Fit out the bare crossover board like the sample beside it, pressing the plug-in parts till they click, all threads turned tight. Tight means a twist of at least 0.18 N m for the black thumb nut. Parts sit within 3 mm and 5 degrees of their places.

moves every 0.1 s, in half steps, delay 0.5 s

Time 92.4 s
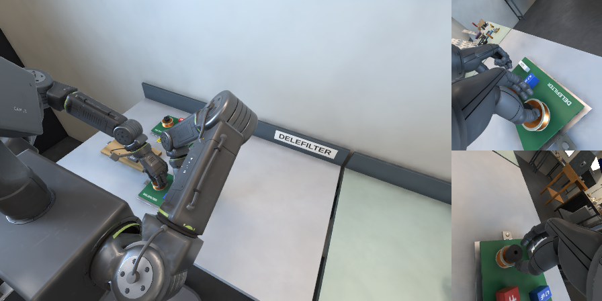C546 R475667360500600501533501405027t508518604i520558605m505558605r491534556l482533550e504574344 L443667373499600500418499558027t516482605i520442605m506442605r491466556l482467550e360593402

R434498483t498499500e478510514 L450498448
R444498467t498498500m498492499 L468500440i500508499
R466500451t499499500m498490498 L501502443i500509499m500505499
R496500452i498493499 L529502463i500503499m500508498
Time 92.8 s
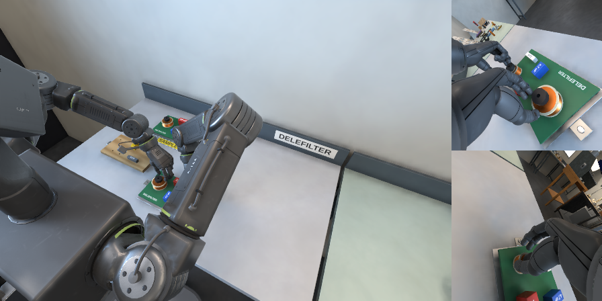C546 R481667366500600500532500405026t513520604i520558605m505558605r491534556l482533550e504575344 L446667381499600500418499558026t512480604i520441605m506441605r491466556l482467550e360595402

R534500469m500499500 L546500496t500501500i500500501m500504499
R558500490i500499500m501502501e533494483 L552500524i500499500m500501500
R568500509e530500484 L548498544i500499500
R555500529i500501500e516504493 L527498553
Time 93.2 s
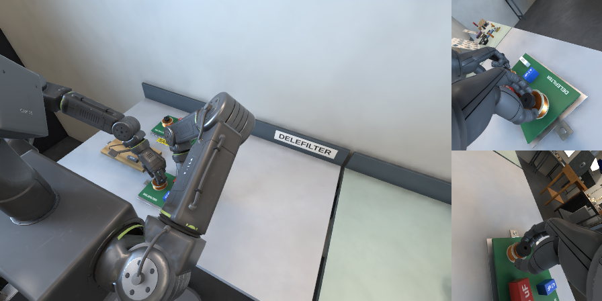C546 R474667365500600500532500405030t513521604i522564606m505562606r491534556l482533550e500575346 L440667376500600501418499558029t512479604i520440605m505435606r491466556l482467550e354595400

R532500548t510508500e490510510 L498500555t494493499m500499500
R502500546t510512500e467508519 L472500535t494490499
R465498527t504505500e462508522 L453500500t498496500
R442498501t500501500e471512518 L448498468t499500500
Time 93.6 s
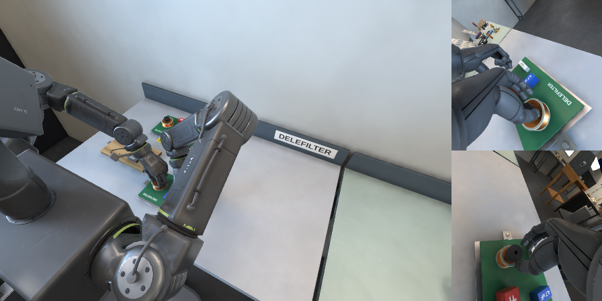C546 R475667360500600501532501405027t508517604i520558605m505557605r491534556l482533550e504574344 L443667373499600500418499558027t516482605i520442606m505442605r491466556l482467550e360594402

R434498483t498498500 L450498448
R444500467m498493498 L470500440i500508499e489490495
R466500451t499499500m498490498 L501502443i500509499m501505499e523486507
R498500452i499493500 L529502463i500503500m501508499e554490514
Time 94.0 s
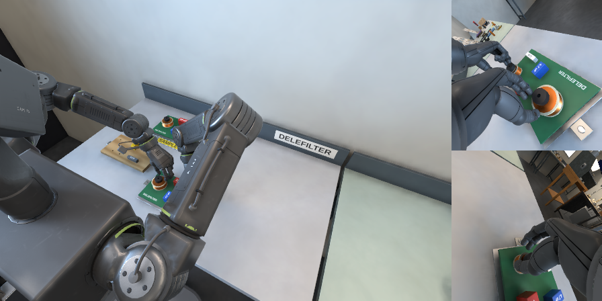C546 R481667366500600500532500405026t513520604i520558605m506559606r491534556l482533550e504575344 L446667381499600500418499558026t513480604i520442605m505441605r491466556l482467550e359596402

R533500471m500499500 L546500496i500500501e558496515
R557500492i500499500m500501500 L552498524i500499500m500501500e544504512
R566500509 L548498544i500499500e533512509
R555500527i500501500m500501500 L527498553e509512504
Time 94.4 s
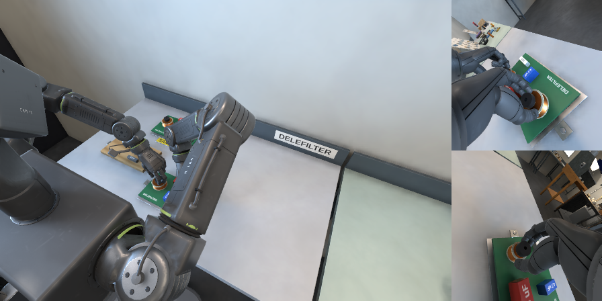C546 R474667365500600500532500405030t513520605i521564606m506562606r491534556l482533550e500575346 L440667376500600501418499558030t512480604i520440605m505435606r491466556l482467550e353596400

R533500546t510508500e494512509 L498500555t494493500m500499500
R505502540t510510499i500502500m500502500e478512516 L479502530t494492499i500498500m500498500
R475500509t503503499e480510514 L472502489t498498500
R463500481t500499500e492508506 L477500466t499501500
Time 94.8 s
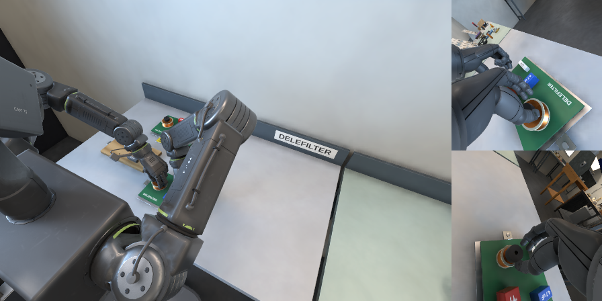C546 R475667360500600501533501405027t508518604i520558606m505557605r491534556l482533550e503574344 L444667373499600500418499558028t516483605i520442606m506442605r491466556l482467550e360594402

Rt498498500 L487500464t501502500
Rm500499500 L497500479
R497500493t499499500
hold
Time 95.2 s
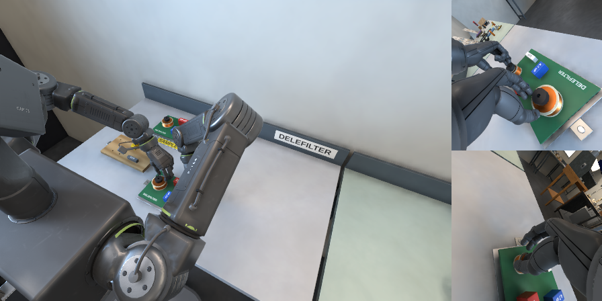C546 R481668365500600500532500405027t512519605i520559605m505558605r491534556l482533550e505575344 L446667381499600500418499558027t513481605i520442605m506442605r491466556l482467550e360596402

hold
hold
R502496484t500502500i500499500m500499500 L511496488t500497500i500501500m500501500
R508494475t500509498i499496499m500495498r500500498l500500499 L522494482t501490498i500504499m499505499r500500499l501500499
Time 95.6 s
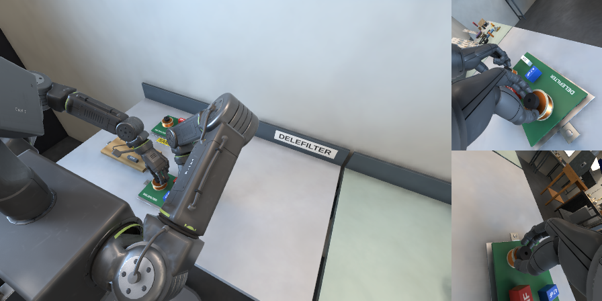C546 R477668364500600501532500405029t513519604i520560605m505560605r491534556l482533550e504576345 L443668377500600501418499558029t512481604i520439605m506440605r491466556l482467550e358595402

R525494481t500503500i500499500m500498500r501500500 L533494497t500497500i500501500m500502500r501500500
R540496497t500513498i499496499m500496499r500500498 L533494518t501488497i499504499m500504498r500500498l500500498
R532498524t502523494i499493498m500494498r500500497l500500498e500504502 L511496535t499495500i500499501m500498501r500500501l500500501
R511498541t503527493i499491498m500492497l501500498e467502517 L481496537t499494499l500500501
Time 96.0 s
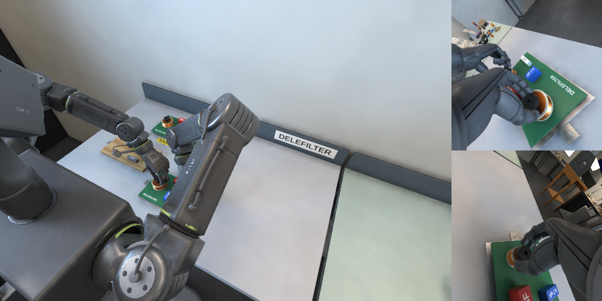C546 R477668364500600500532500405029t513519604i520560605m505560605r491534556l482533550e504576345 L443668377500600500418499558029t512482604i520440605m506440605r491466556l482467550e358595402

R478500536t500499500i501503501m500504501r500500502l500500501e451502526 L460498515t500498500r500500501l500500501
R451498516r500500502e460506522 L448500486t500501500m500499500
R438500494500500500500m500505502e474512517 L450500460
R435502477r500500501 L457502443i500506499
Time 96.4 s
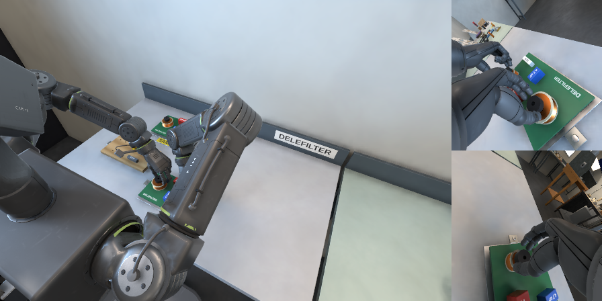C546 R478667363500600501532501405030t512515605i520558605m505557605r492534555l482533549e506575343 L446667377500600500418499558029t513485605i520442605m505443605r492466555l482467549e361595403

R453502461m498492499 L484500441i500510498
R479500448m499492499 L516500448i500508498m501507498e536488512
R515500460i498493499m500497499 L540500478498500500500i500501500m501507498e554494516
R548500480i499498500m500499500 L551500509m500502500e554500514
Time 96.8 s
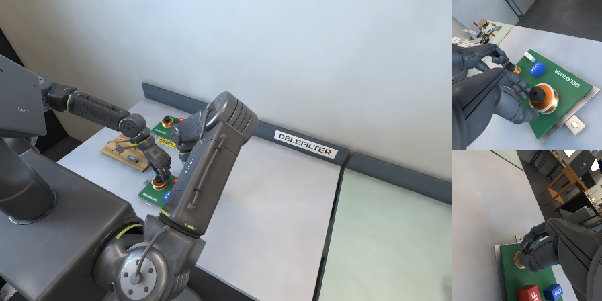C546 R479667367500600500532500405019t513527603i520556605m507562605r492534554l482533549e502575345 L443667381500600501418500558027t512479604i519436606m505441606r492466556l482467550e356596401

R565500502m500501500 L551500536e539506511
R564500517 L540498548i500499500m500499501e529510507
R543500536t508505500e506510501 L512500556t494496500
R517502551t510510500e476510517 L485500550t493491499
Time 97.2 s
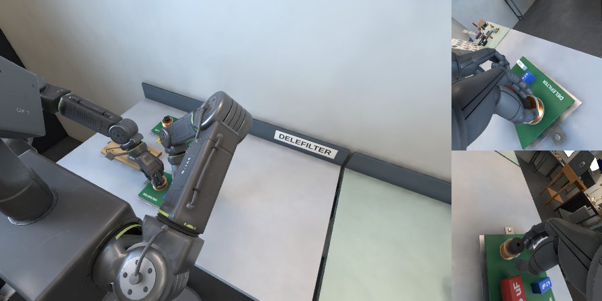C546 R471667363500600500532500405027t512520604i520560605m505559605r492534555l482533550e500575346 L439667373500600501418500558025t512480604i520443605m505440605r492466556l482467550e354595401

R483500537t507509500e460506524 L463500518t495492499
R452498514t501502500e462508522 L448498484t498498499
R437496490t499499500e474508515 L448498456t499500500
R436498475t498498500m499495499 L457500443t501501500
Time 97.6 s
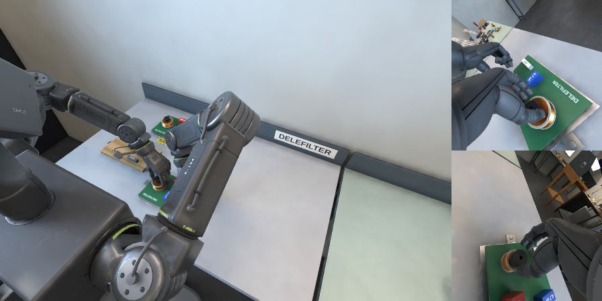C546 R478667362500600501533501405034t505512604i519558605m505559605r492534555l482533550e505574343 L445667376500600500418500557033t520488605i520442605m505442605r492466556l482467550e361595403

R454498459m499490498 L484500441i501509499
R481500449i499494499m499491498 L515500450i500506499m500507498
R515500460t499500500i499493499m500498499 L538500478i500501500m500507498
R547500482i500498499m500501500 L551500509m500502499
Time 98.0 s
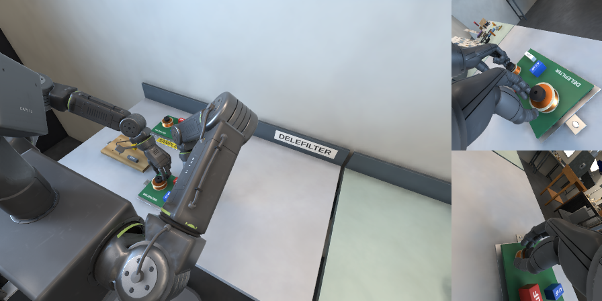C546 R479667368500600500532500405026t515522604i519558605m506563606r492534555l482533550e502575345 L443667381500600500418500557026t512479604i519437606m506441606r492466556l482467550e356596401

R565500502i500501500e530498484 L550500534
R564500517i500501500 L540498548m500499500
R543500538t508505500 L512500556t494496500
R517502551t511510500e476510515 L485500550t491491499
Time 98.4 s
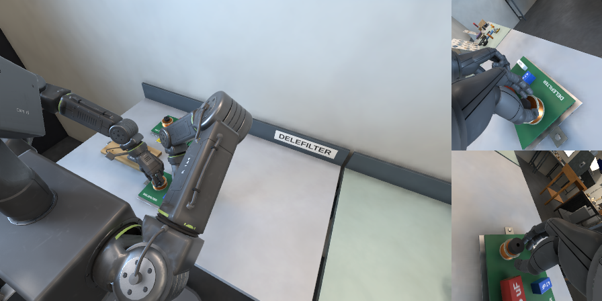C546 R471667363500600500532500405026t513520604i520560606m505558605r492534555l482533550e500575346 L439667373500600500418500557025t513479604i520442605m506440606r492466556l482467550e355595401

R483500537t508510499e460506522 L463500518t494492499
R452498514t501502500e463506520 L450498485t498498499
R437496490e476508515 L448498456
R436498475t497498500 L457500443t501501500
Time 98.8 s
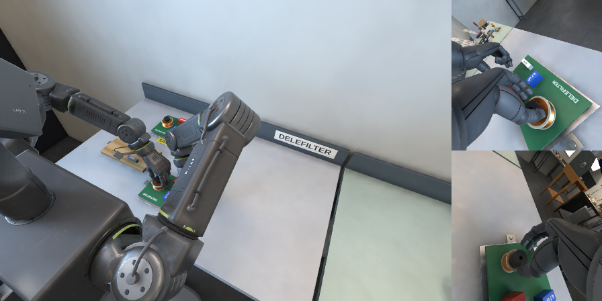C546 R477667361500600500532501405032t504513604i520558605m505558605r492534555l482533550e505574343 L445667374499600500418500557031t521486605i520442605m505442605r492466556l482467550e361596403

R456498459m498490498 L484500441i500509499m500501500
R481500449t499499500m499491498 L513500450i500506499m501507499e539488511
R515500460i499493499m500497499 L538500478i500501500m500507499e554490516
R545500481i500498500m500501500 L549500509i500499500m500502499e554496514
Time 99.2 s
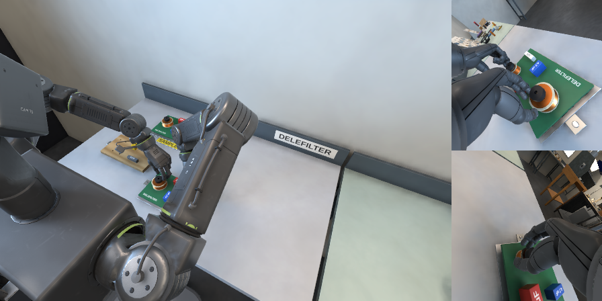C546 R479668368500600500532500405026t515522604i520558605m506563606r492534555l482533550e502575345 L443667381500600500418500558026t511479604i519437606m505442605r492466556l482467550e356598401

R563500502m500502501 L552498534m500499500
R562500516i500501500 L540500548m500499500
R543500536t507505500e506510501 L512500556t494496500
R519502551t510510500e474508517 L485500550t493491499
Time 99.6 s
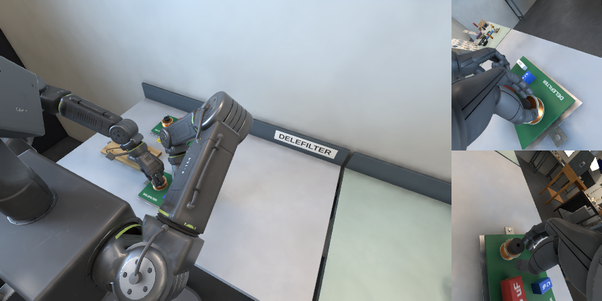C546 R471667363500600500532500405026t513520604i520560605m505558605r492534555l482533550e500575346 L439667373500600500418500557026t512480604i520442605m505440605r492466556l482467550e354596401

R483500539t507510499e456504523 L463500518t495492499
R452498514t501502500e462510522 L450498485t499498500
R437498490e476510515 L448498458
R436498475t498498500 L457500443
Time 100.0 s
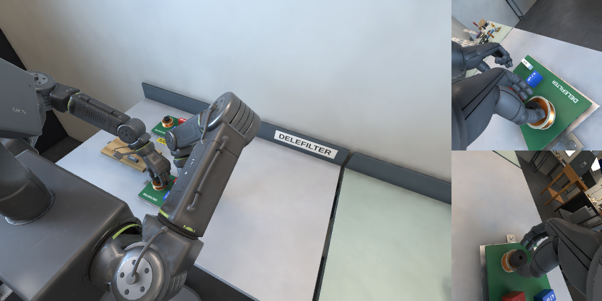C546 R477667362500600500533501405034t505512604i520558605m505558605r492534555l482533550e505575343 L445667376499600500418500557033t520488605i520442605m505442605r492466556l482467550e361596403

R454498459m498490498 L484500441t501501500i500509499
R476498450t499498500i498497500m499492497 L514502448i500507499
R510500472i498494499m500498499 L536500477i500502500m501507499
R538502504i499499500m500502500e520504492 L549500509i500499500m500502500
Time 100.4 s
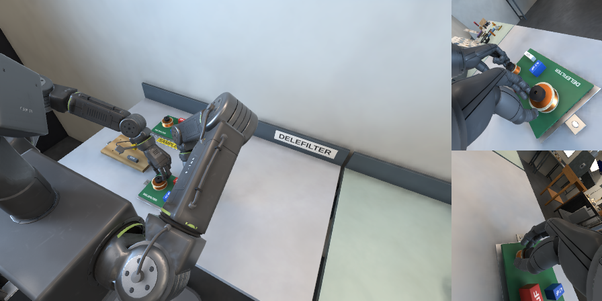C546 R479668368500600500532500405027t515522604i520559605m506563606r492534555l482533550e502575345 L443667381500600500418500558026t512478604i519437606m505442605r492466556l482467550e356598401

R541504519t500499500e513508497 L551500536e541504511
Ri500501500 L540500548m500499500e531508507
L512498556m500499500e502506500
L485500550i500498500m500498500
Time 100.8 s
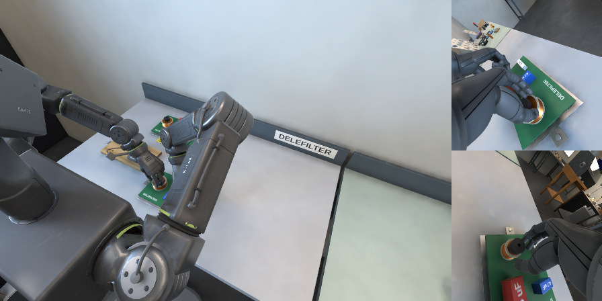C546 R471667363500600500532500405027t513520604i520561605m505558605r492534555l482533550e500575346 L439667373500600500418500557026t513480605i520442605m505440605r492466556l482467550e354596401

L474500515t490492498m500498500
L477500476t497498499i500499500
L486500462t499501500
Lt501502501
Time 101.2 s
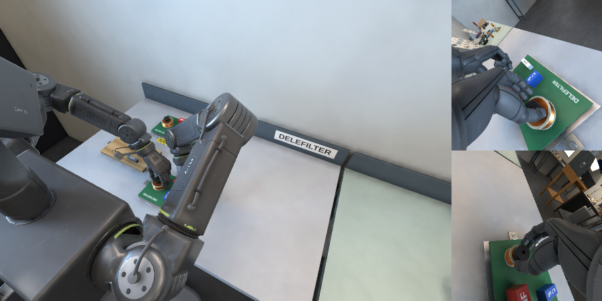C546 R476668364500600500532500405029t512518604i519560605m505560605r492534555l482533550e503576345 L446668375499600499418500557032t524487605i520441605m505442605r492466556l482467550e361597403

hold
hold
hold
hold
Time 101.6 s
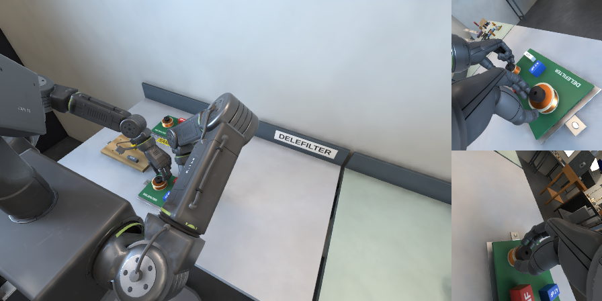C546 R477668364500600500532500405029t513519604i520560605m505560605r492534555l482533550e503576345 L444668380500600500418500558028t511480604i520439605m505440605r492466556l482467550e357598402

R500498498500550500500t500503500i500498500m500498500e538522488 L501498496502548500500t500496500i500502500m500503500
R501496496500600500500t500505500i500496500m500496500e578544472 L501498494502596500500t500494500i500504500m500505500
R503498497500642500500t500505500i500496500m500496500 L501498494500636500500t500494500i500504500m500505500
R505498497500660500500t500499500i500496500m500496500e622554433 L504496493498654500500t500498500i500501500m500501500
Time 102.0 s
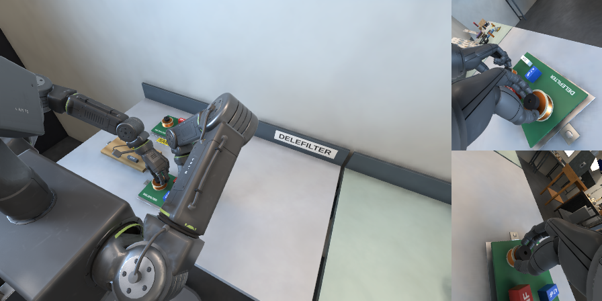C546 R476668364500600500532500405029t513518604i520560605m505560605r492534555l482533550e503576345 L443668377500600500418500558029t512482605i520440605m505440605r492466556l482467550e357597402

R501500496500666500500t501504499i500499500m500498499e633568409 L502496490496660499500t501492497i500504499m500503498r500500499l500500499e628504514
R497498495500668502500t502513497i499496499m500494498r500500498l500500498e638582388 L500496490498662500500t501482494i499507498m500506497r500500497l501500498e653454502
R497498495500670502500t502521494i499492498m500490496l501500498e624572376 L500496492498662500500t501477491i499510497m500509496e671412485
R499498496500670502500t503522493i499490497r500500497 L501496494500660502500i499507498m500507498l501500498e676384464
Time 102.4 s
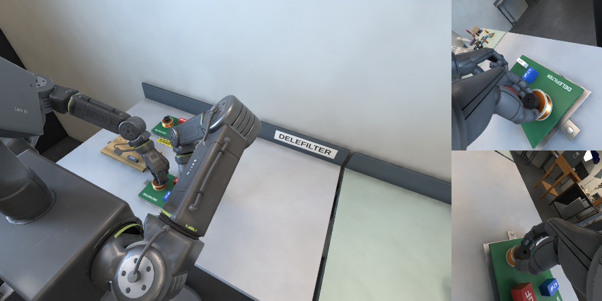C546 R476668364500600500514500401026t513520604i520559605m505558605r492534555l482533550e507578344 L442668377499600501429499571025t512479605i520441605m505442605r492466556l482467550e360599403

R499498494502668502500t505522492i498489496m500490496l501501498e575508386 L499496494502658502500t495476492i499508498m500507498r500500498l501500498e664388447
R497496495502656502500t506518495i498491497m499491497r500500498l500500498e553492401 L497496495502646502500t496482495i499507499m500505499e643402438
R497496497501584504500t503506499i499497500m500496499r500500501l500500499 L495496497502578502500t495493499i500503500m500501500r500500499l500500501e586432454
R496496499501496504500t501499500i500501500m500499500l500500501 L494496499502496502500t498501500i500501500m500498500r500500501
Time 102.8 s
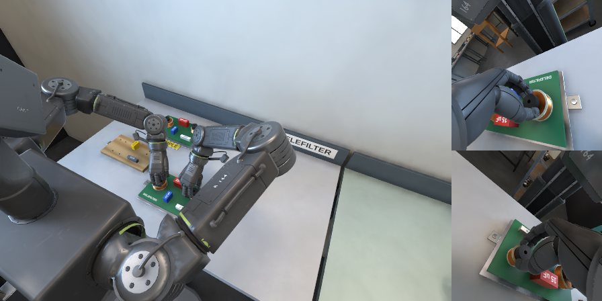C546 R476668364501600501435501424023t512522604i520557605m505557605r492534555l482533550e526587332 L443668376501600501504499600022t515479605i520444605m505444604r492466554l482467549e377601405

R498496500502420502500t502497500i500502500m500500499 L496498501502424500500t496502500i500500499m500496500e455504517
R498498500500380502500t502497500i500503500m500500499l500500501 L497498503502388500500t496502500i500498499m500495500
R498498500500366502500t501497500m500501499e454534584 L497500503500372500500t497502500i500497500m500496500e393538539
R498496500500362502500t501495500i500504500m500504500e440512595 L498498502500368500500t499503500i500496500m500496500e372556539
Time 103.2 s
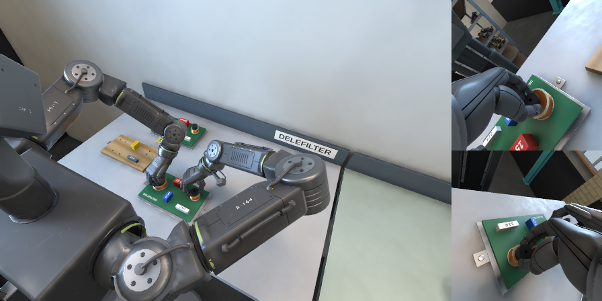C546 R476668364502600500400502491020t508524604i521555605m506557605r492534552l483533547e539590315 L443668376501600500570499572019t521477604i519443605m505448604r492466552l483467547e402585399

R498498500500360502500t502496500r500500501l500500501e419472603 L498498502500366500500i500498500e357572535
R498496500500360500500t503497501m500503501e400436607 L498498502500364500500
R500496500500360500500i499501500m500501500r500500502l500500501e387418600 L497498503500364498500
R502496500500360498500t502501500i499498500m500498500l500500501e373406590 L497500503500364498500t493498500i500500501m500499501r500500503l500500502e384508495
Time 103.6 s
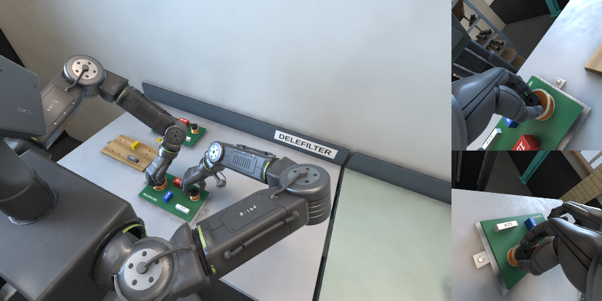C546 R477668364501600500401501485025t508521604i521558605m505559605r492534554l482533548e540596315 L443668376500600500566500575024t520480605i519442605m505445604r492466553l482467548e401582399

R504498501500360498500t502504500i499498500e366408576 L498500502500366498500t494495499r500500502l500500501e396498489
R504498501500364498500t502511498i499495499m500495499r500500499l501500500e372418559 L500498500498370498500t494498500r500500502l500500501e407500485
R504498501498396498500t501501500i500499500m500499500r500501500l500500501 L500496498499402496500t498500500i500501500e435498487
Rr500501500 L501494496497440495500
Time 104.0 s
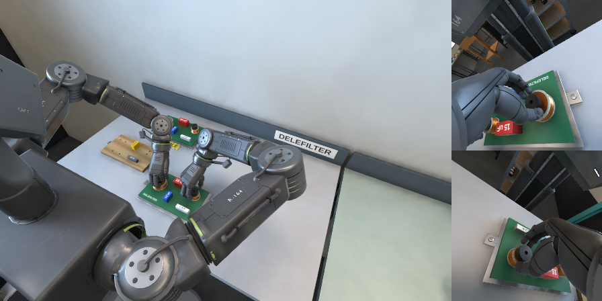C546 R477668364499600501437500423033t510517604i521562605m505563605r492534554l482533549e530594330 L443668376499600501502499600030t519483605i519439605m505441604r492466553l482467548e382590404

Rt499496501m500501501r500500501l500500501
hold
Ri500501500
L501500496
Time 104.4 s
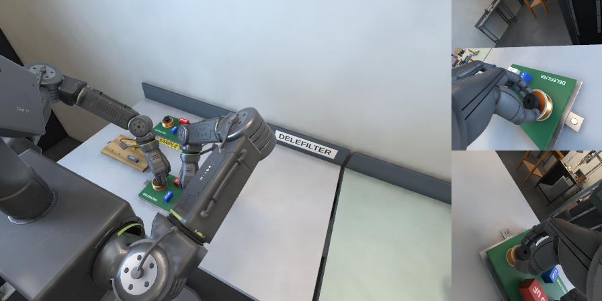C546 R476668364499600501505501400027t513520604i520560605m505561605r492534555l482533549e511580342 L443668377498600501436498577028t513480604i520439606m505440605r492467555l482467550e366590403

hold
Rt500504500i500498500m500497500 Lt500498500i500503500m500502500
R499498496502500498500t500507500i500496500m500494500 L499500496502500500500t500495500i500505500m500504500
R495500493502504498500 L497500495502504500500i500505500m500504500e496512501
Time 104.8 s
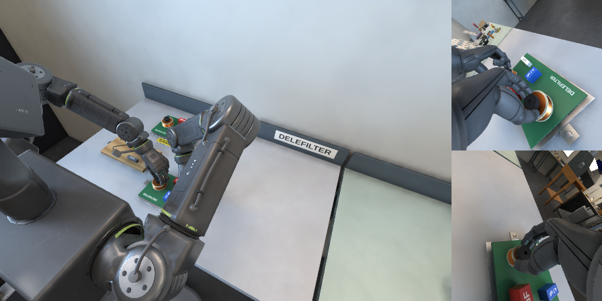C546 R477668364500600499532500405029t513518605i520559605m505561605r492534556l482533550e504577345 L443668377500600500419500558029t513481605i519440605m505440605r492467555l482467550e361590402

R495498493502522498500t500502499i500496500m500499499 L497500495502522500500t499500500i500504500m500504500e499530504
R495500495502544500500t500505499i500499500m500497499r500500499 L499500496502544500500t501493498i500503499m500502499
R499500496500562500500t500514496i499496499m499494498r500500498l500500498e540522486 L499500496500562502500t502485496i499507498m500505498r500500498l500500498
R498500498500570500500t500519494i499494498m499492497r500500497l501500498 L499498496500570500500t502482495i499508497m500506497
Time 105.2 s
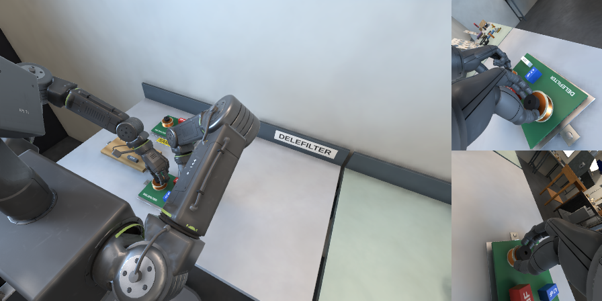C546 R477668364500600500532500405029t513518605i520560605m505560606r492534556l482533550e504577345 L443668377500600500418501558028t513481605i519440605m505440605r492467555l482467550e361590402

R501498496500556500500 L499498496500556500500t500485496r500500497l501500498
R499498496t502519494i499493498m500491497r500500498l501500498 L499498496500536500500t498483495i499509497m500507498l501499498
Rt505519494r500500498 Lt497481494i499511497m500507498r500500498
Rt506522493i499492498m500489496r500500498l500500498 Lt497479493m500508498r500500498l500500498
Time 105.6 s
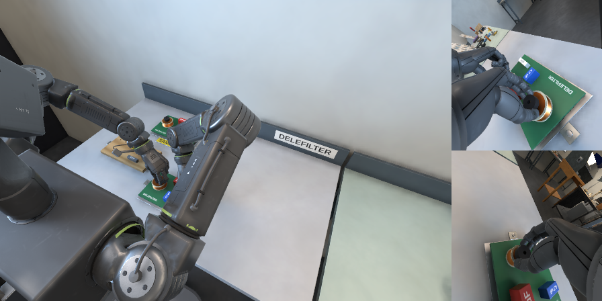C546 R476668364501600501524501403024t513521605i520557605m506557605r492534556l482533550e505576344 L443668376500600501424500565023t512480605i520444606m505444605r492467555l482467550e360592402

Rt506523492r500500498l500500498 Lt496478493i499511497m501508497r500500498l500500498
Rr500500498 Lr500500498
Rt506526490i498490497m499488495r500500498l500500498 Lt496475491i499512496m501509496r500500498l500500498
Rt507533485i497486495m499484493r500500498 Lt498468485i498516494m500513494
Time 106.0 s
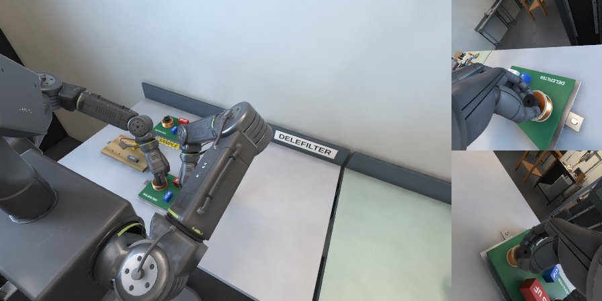C546 R476668364501600500493501400021t510523604i520556605m505557605r492534553l483533548e511579342 L443668377500600501447499585021t516478604i519444605m504445604r492467552l483467547e364597403

R498498498502504500500t508534484r500501498l500501498 L498498498500504500500t498467485i498517494m500514494r499499498l500499499
R498498498502526502500t508535483i497484494m500483492e531526489 L498498498500526500500t498466484i497518494m500515493l500499499
R500498500502552502500 L498498500500552500500
R502498500500576502500r499501499l500501499 L500498502500576500500t496467485r500499499l500499499
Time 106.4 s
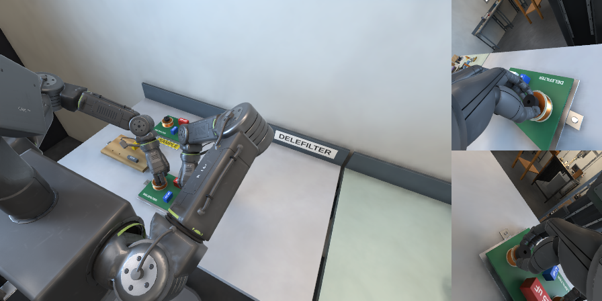C546 R476668364501600500491501400020t511523604i520555605m505556605r492534551l482533546e511579342 L443668377500600500449499586020t516478605i520445605m505445605r492467550l482467545e365597404

R502498500500588500500 L500498502500590500500i498518493m499516493e572514508
R502498500500594500500e569528448 L500498502500594502500e587498507
R502498500500596500500e580544438 L500498500500596500500e597472499
R500498500502596500500t511534484m498481492r500501499e587560425 L500498500500596502500t493468485i498520493r500499500e608452494
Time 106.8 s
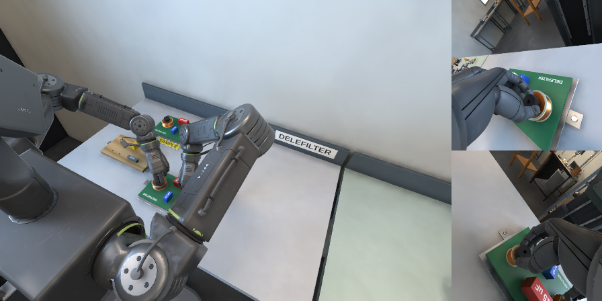C546 R476668364501600501485501401019t512524604i520555605m505556605r492534548l482534544e512580341 L443668377500600501454499589019t517476604i520445605m505445605r491466548l482466544e365598404

R502498500502592500500 L500498500500594500500e608438485
R500498500502572500500e554536442 L498498500500572500500t489469484i498521492e584444484
Rt512527488i498487495m499483493 L498498500500546500500t493473488i499518494m502511495
R498496502t506510498i499495499m500493498 L496496501t495491497i500507498m501504498
